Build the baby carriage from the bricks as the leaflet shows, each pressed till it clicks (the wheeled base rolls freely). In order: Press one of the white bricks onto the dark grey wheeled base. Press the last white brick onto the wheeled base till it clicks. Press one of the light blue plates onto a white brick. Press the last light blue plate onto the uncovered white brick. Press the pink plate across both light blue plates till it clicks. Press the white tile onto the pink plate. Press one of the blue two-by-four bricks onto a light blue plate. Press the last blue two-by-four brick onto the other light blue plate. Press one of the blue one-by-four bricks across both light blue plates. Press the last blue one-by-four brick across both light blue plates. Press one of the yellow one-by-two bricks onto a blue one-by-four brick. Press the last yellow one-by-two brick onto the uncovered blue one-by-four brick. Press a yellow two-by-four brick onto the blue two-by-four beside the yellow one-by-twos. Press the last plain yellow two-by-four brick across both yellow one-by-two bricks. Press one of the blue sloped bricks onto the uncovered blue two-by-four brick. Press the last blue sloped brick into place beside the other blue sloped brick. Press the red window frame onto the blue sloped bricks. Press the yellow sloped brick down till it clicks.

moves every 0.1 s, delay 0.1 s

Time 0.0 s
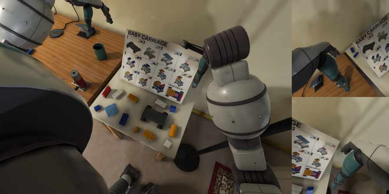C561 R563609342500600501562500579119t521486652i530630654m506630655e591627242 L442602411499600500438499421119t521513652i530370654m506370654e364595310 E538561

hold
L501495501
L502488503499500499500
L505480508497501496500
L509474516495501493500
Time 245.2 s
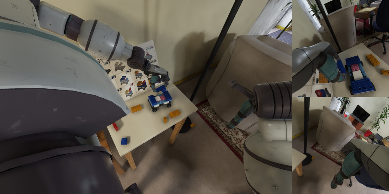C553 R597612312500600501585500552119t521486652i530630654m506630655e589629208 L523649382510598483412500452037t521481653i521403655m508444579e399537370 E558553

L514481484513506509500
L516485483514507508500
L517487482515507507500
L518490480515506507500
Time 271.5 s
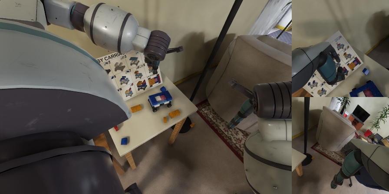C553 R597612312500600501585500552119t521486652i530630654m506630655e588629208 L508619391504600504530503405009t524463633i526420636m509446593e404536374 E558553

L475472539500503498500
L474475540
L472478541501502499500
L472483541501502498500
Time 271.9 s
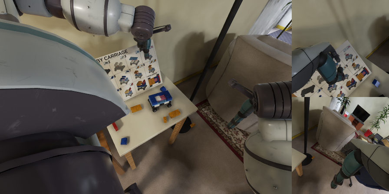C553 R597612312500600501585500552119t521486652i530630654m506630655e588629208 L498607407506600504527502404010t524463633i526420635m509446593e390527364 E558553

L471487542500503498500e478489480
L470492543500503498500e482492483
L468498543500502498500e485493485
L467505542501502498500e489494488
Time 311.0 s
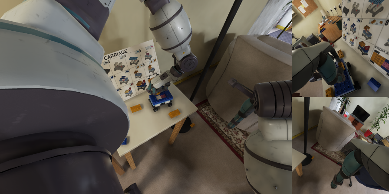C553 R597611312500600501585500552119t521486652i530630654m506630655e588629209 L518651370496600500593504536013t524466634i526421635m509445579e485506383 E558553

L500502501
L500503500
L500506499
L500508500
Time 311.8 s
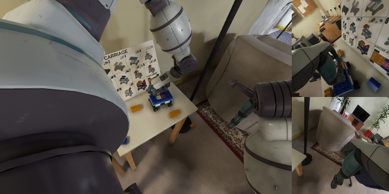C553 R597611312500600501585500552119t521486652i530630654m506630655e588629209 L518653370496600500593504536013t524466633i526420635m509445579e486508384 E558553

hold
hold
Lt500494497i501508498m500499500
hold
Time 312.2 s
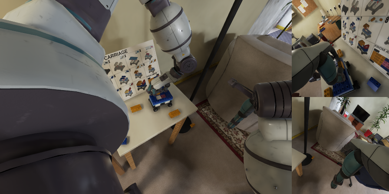C553 R597611312500600501585500552119t521486652i530630654m506630655e588629209 L518653370496600500593504536013t524466633i526420635m509445579e486508384 E558553

hold
hold
L500504501
L500503501
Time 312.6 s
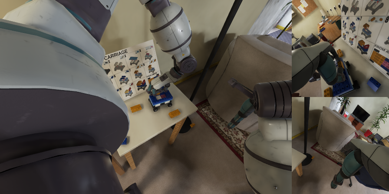C553 R597611312500600501585500552119t521486652i530630654m506630655e588629209 L518653370496600500593504536014t524466632i526419635m509444579e486508384 E558553

L500502500
L500501500
hold
hold
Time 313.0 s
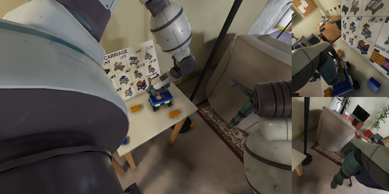C553 R597611312500600501585500552119t521486652i530630654m506630655e588629209 L518653370496600500593504536014t524466633i526419635m509444579e486508383 E558553

Lt500495498i501506498
Lt500498499i500502499
Lt500501500i500499500
hold
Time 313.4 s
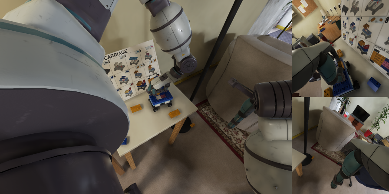C553 R597611312500600501585500552119t521486652i530630654m506630655e588629209 L518653370496600500593504536014t524466633i526419635m509444579e486508384 E558553

Lt500502500i500499500
Lt500502500i500499500
Lt500504501i499497500
Lt500506500i499494500m500501504
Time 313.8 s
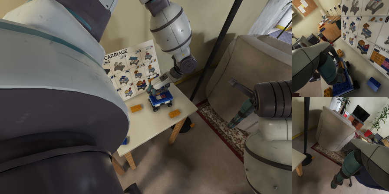C553 R597611312500600501585500552119t521486652i530630654m506630655e588629209 L518654370496600500593504536017t524468633i526417635m509444579e486508383 E558553

Lt500504500m500502508
Lt501501500i500497500m500502509
L500499500m500500508
L500492500i500501500m500500506
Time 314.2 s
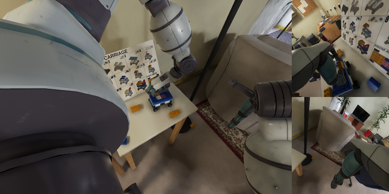C553 R597611312500600501585500552119t521486652i530630654m506630655e588629209 L518654370496600500593504536023t524472633i525412635m509446587e486508383 E558553

L500481500t500499500
L500467500500498500500
L499457500500496500500m500500501e472478498
L500450501500492500500e467477497
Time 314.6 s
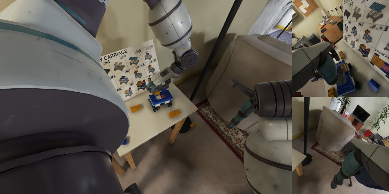C553 R597611312500600501585500552119t521486652i530630654m506630655e588629209 L518644370497600500593503538022t524471633i525413635m509446592e482503383 E558553

L500448502500488500500e467476495
L501448504499485501500e467477494
L503446506499482501500e466481494
L503446507499481501500
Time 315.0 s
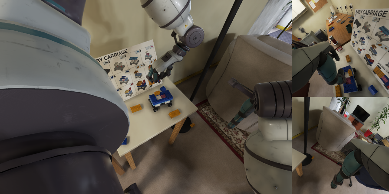C553 R597611312500600501585500552119t521486652i530630654m506630655e588629209 L519621371497600499584503554021t524471633i525413635m509446593e468493381 E558553

L502446508499481501500
L503446509499481500500
L504447511499481500500
L505448513500480501500
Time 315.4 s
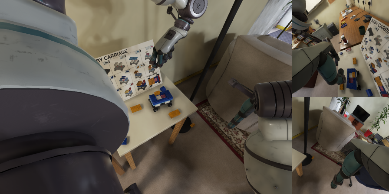C553 R597611312500600501585500552119t521486652i530630654m506630655e588629209 L520599375498600498567503575021t524471633i525413635m509446593e454486378 E558553

L506448515500480501500
L507449517499481501500
L507450520499481500500
L508451523499481500500
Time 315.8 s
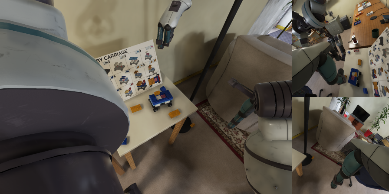C553 R597611312500600501585500552119t521486652i530630654m506630655e588629209 L523577381498600497544504590021t524471633i525413635m509446593e445480374 E558553

L508452526500481500500
L508455530500481501500
L508458534500480500500
L508462539500480500500
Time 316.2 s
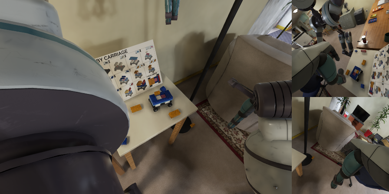C553 R597611312500600501585500552119t521486652i530630654m506630655e588629209 L526558392498600496518504598021t524471633i525413635m509446593e443476371 E558553

L506467544500481500500
L503477549500481500500
L500488552500480500500
L495501553500480500500
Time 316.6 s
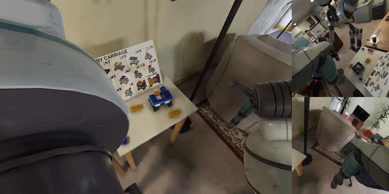C553 R597611312500600501585500552119t521486652i530630654m506630655e588629209 L528545411500600495490505599021t524471633i525413635m509446593e446474371 E558553

L491513552500480500500
L487525548501481500500
L484532544501481500500
L483538538501480500500
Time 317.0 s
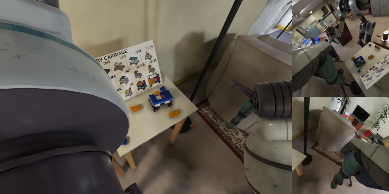C553 R597611312500600501585500552119t521486652i530630654m506630655e588629209 L524551431501600495463505593021t524471633i525413635m509446593e450481375 E558553

L483542534501480500500
L483545529501481500500
L483547526501481500500
L484549523501480500500
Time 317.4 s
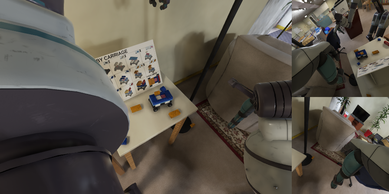C553 R597611312500600501585500552119t521486652i530630654m506630655e588629209 L517568444502600495439505579021t524471633i525413635m509446593e447491379 E558553

L485551521501480499500
L486552519501481499500
L486553517501481500500
L488553514501481500500
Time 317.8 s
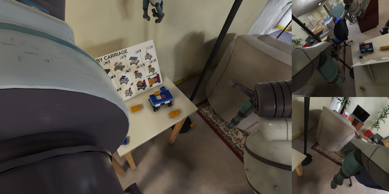C553 R597611312500600501585500552119t521486652i530630654m506630655e588629209 L511589452504600496420505559021t524471633i525413635m509446593e441500382 E558553

L489554513501480500500
L490555512501480499500
L490555510501481499500e483526502
L492555508501481500500
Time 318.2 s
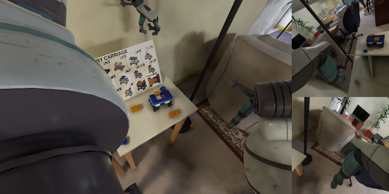C553 R597611312500600501585500552119t521486652i530630654m506630655e588629209 L507611457505600497406505535021t524471633i525413635m509446593e436509383 E558553

L493555508501481500500
L494556507501480500500
L495556506501480499500
L496556505501481499500
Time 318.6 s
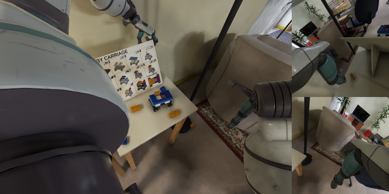C553 R597612312500600501585500552119t521486652i530630654m506630655e588629209 L505634460505600498400505508021t524471633i525413635m509446593e433519384 E558553

L495556504501483500500
L497554503502486500500e512521505
L498550502502490500500e520519506
L499541501501494500500e518520505
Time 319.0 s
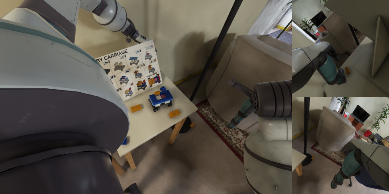C553 R597611311500600501585500552119t521486652i530630654m506630655e589629209 L503656461505600500401505486021t524471633i525413635m509446593e436528386 E558553

L499531501e512520503
L498519500501499500500e506512501
hold
hold
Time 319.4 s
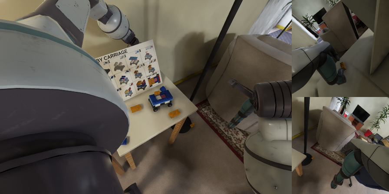C553 R597611311500600501585500552119t521486652i530630654m506630655e588629208 L503667462505600501402505483021t524471633i525413635m509446593e442536387 E558553

hold
L504502500500501500500
L507505501500502500500
L505509501
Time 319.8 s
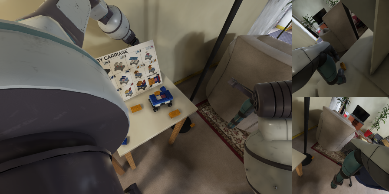C553 R597611312500600501585500552119t521486652i530630654m506630655e589629209 L504667462505600501402505484021t524471633i525413635m509446593e442536388 E558553

L502512500
L500511499
L500508500
hold
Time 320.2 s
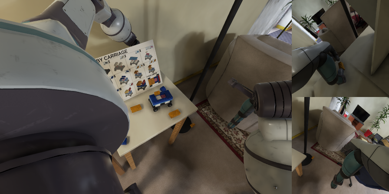C553 R597611312500600501585500552119t521486652i530630654m506630655e588629209 L505672462505600501401505484021t524471633i525413635m509446593e446539388 E558553

hold
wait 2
Lt499499500i500502500
Lt500495500i501505500
Li501505500
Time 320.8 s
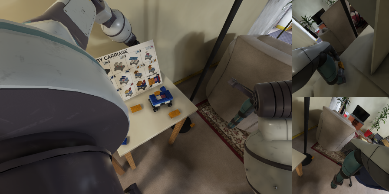C553 R597611312500600501585500552119t521486652i530630654m506630655e588629209 L505672462505600501401505484020t524471633i525414635m509446593e446540388 E558553

Li500505500
Lt500498500i501505500
Li501505500
Lt500502499i500501499
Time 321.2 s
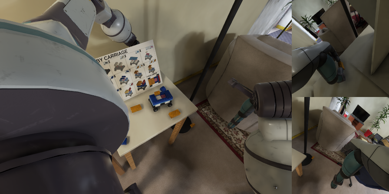C553 R597611312500600501585500552119t521486652i530630654m506630655e588629209 L505672462505600501401505484013t524466633i526420636m509446593e446540388 E558553

Lt500499499i500502498m500500498
Lm500500496
Lt500496499i500504499
Lt500496499i501505499m500500496
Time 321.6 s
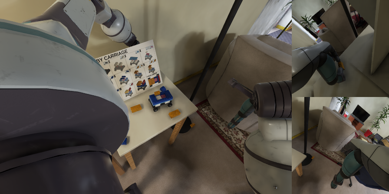C553 R597611312500600501585500552119t521486652i530630654m506630655e588629209 L505672462505600501401505484013t524467633i526420635m509446590e446540388 E558553

Lt500496499m500500496
Lt500495498i501507498m500500496
L500500500m500500496
L502494502t500494498i501507497m500500496
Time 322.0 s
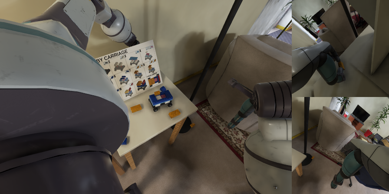C553 R597611312500600501585500552119t521486652i530630654m506630655e588629209 L505672462505600501401505484013t524466633i526420636m509446585e446540388 E558553

L506486506500502500500
L514478510500507500500m500499497
L520474513500512501500
L524474511500516501500
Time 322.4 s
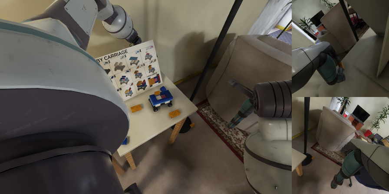C553 R597611312500600501585500552119t521486652i530630654m506630655e589629209 L509665465506600501401506491013t524466634i526420636m509445581e448538388 E558553

L524477506500518500500m500499498
L523480500500519500500
L522480496500519500500
L523481492500519500500
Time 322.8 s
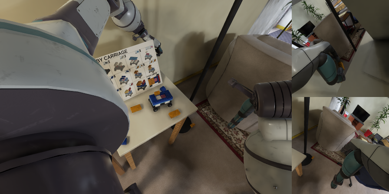C553 R597612312500600501585500552119t521486652i530630654m506630655e588629209 L518656466505600500402505517014t524466634i526420636m509444579e460539389 E558553

L522483488500519501500
L522485484499520501500
L521485482499520500500
L518488479500519500500
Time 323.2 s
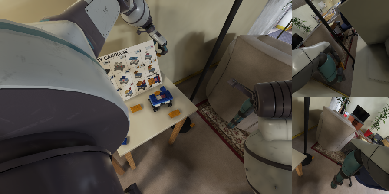C553 R597611312500600501585500552119t521486652i530630654m506630655e588629209 L527649461505600498410505544014t524466634i526420636m509444578e470538389 E558553

L517488477500519500500
L516489475500519501500
L515490474499519501500
L514491473499520500500
